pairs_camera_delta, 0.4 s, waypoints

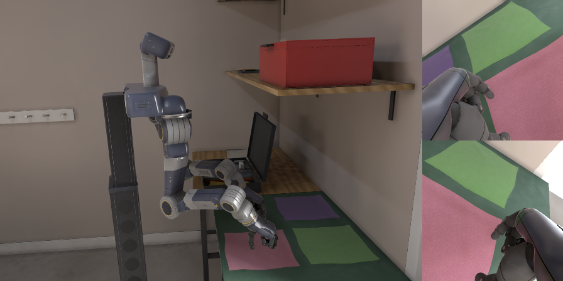R 181 370 1145, -1 92 40, 100 -1 3, 37, tips 15 11 124, 15 82 125, 6 43 74, -10 40 66, -21 39 59. L 177 322 1329, 3 100 9, -100 3 -2, 37, tips 15 -11 124, 15 -82 125, 6 -44 74, -10 -41 66, -21 -40 59. Base. Camera 721, -4 -97 -25

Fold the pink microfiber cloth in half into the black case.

R: position x=+0 y=+6 z=+2 grip=-1 thumb thumb_x=+0 thumb_y=+0 thumb_z=+0 index index_x=+0 index_y=+0 index_z=+0 middle middle_x=+0 middle_y=+0 middle_z=-1 ring ring_x=+0 ring_y=+0 ring_z=+0 little little_x=-1 little_y=+0 little_z=+0 | L: position x=+0 y=+6 z=+1 grip=-1 thumb thumb_x=+0 thumb_y=+0 thumb_z=+0 index index_x=+0 index_y=+0 index_z=+0 middle middle_x=+0 middle_y=+0 middle_z=-1 ring ring_x=+0 ring_y=+0 ring_z=+0 little little_x=-1 little_y=+0 little_z=-1
